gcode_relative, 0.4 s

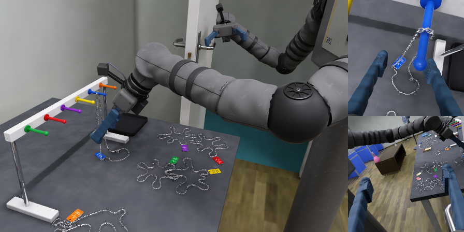R 390 -251 268, 7 99 -7, 97 -9 -23, 124. L 734 179 85, 56 -11 -82, -19 -98 0, 66. Camera 514 849 484, 4 -89 -45, -100 -8 6

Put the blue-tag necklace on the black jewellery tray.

T2 G91 G1 X0.0 Y0.0 Z0.0 A0.1 B0.1 C0.0 S25.7
